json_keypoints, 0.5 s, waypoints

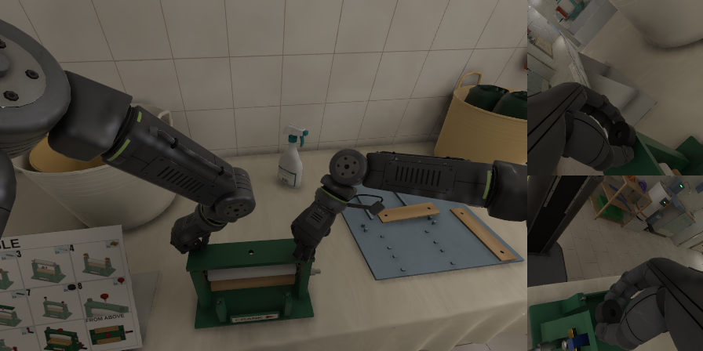R 421 -126 210, 7 5 -100, -66 75 -1, 22, tips 13 20 104, 20 55 105, 5 55 105, -9 36 47, -18 35 43. L 456 123 210, 1 3 -100, -8 -100 -3, 21, tips 12 -22 105, 20 -57 105, 5 -55 105, -8 -36 47, -18 -35 43. Base. Camera 139 -8 660, 77 -6 -63, -7 -100 0
{"right": {"points": [412.2, -132.7, 329.8, 434.5, -142.1, 210.4, 406.5, -110.5, 210.1], "thumb": [12.9, 19.9, 104.1], "index": [19.7, 54.8, 105.3], "middle": [5.4, 54.6, 105.1], "ring": [-8.8, 35.8, 46.7], "little": [-18.4, 35.5, 42.8]}, "left": {"points": [455.1, 119.4, 329.7, 454.1, 102.5, 209.1, 457.5, 143.7, 210.4], "thumb": [11.9, -21.9, 104.8], "index": [19.8, -56.6, 105.2], "middle": [4.9, -55.1, 105.3], "ring": [-8.2, -36.1, 47.3], "little": [-18.3, -34.7, 42.7]}, "base": [0.0, 0.0, 0.000]}

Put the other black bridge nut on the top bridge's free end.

{"right": {"points": [421.8, -126.2, 328.6, 426.9, -139.5, 208.6, 418.5, -113.6, 208.5], "thumb": [13.9, 34.9, 101.1], "index": [18.7, 48.8, 103.3], "middle": [4.9, 46.1, 101.6], "ring": [-8.5, 35.5, 46.8], "little": [-18.0, 35.0, 42.8]}, "left": {"points": [456.6, 125.2, 328.9, 449.8, 113.7, 208.9, 462.2, 136.8, 208.9], "thumb": [13.9, -34.9, 100.8], "index": [18.6, -47.4, 102.3], "middle": [4.9, -50.1, 103.3], "ring": [-8.2, -36.2, 47.2], "little": [-17.8, -34.0, 43.2]}}
